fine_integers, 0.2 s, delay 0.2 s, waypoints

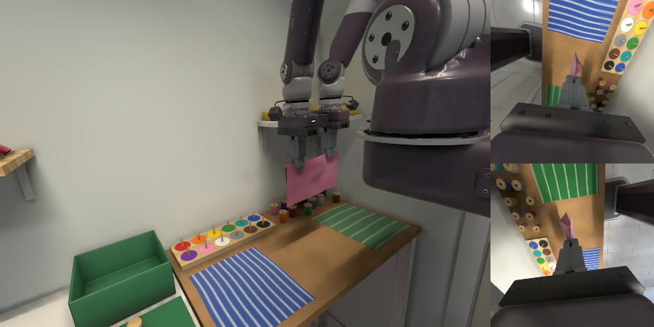R 353 -37 1093, 0 1 -100, -100 -1 0, 3. L 346 97 1091, 0 0 -100, 100 1 0, 3. Base. Camera -58 519 1246, 81 -52 -25, -55 -83 -7
35290,-3732,109309,-22303,22015,31,277,34590,9718,109073,-22116,-22270,16,301,0,0,0

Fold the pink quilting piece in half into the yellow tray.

35656,-6686,113008,-22152,22182,-95,480,35051,7015,112752,-22537,-22699,-896,366,-1,1,-5
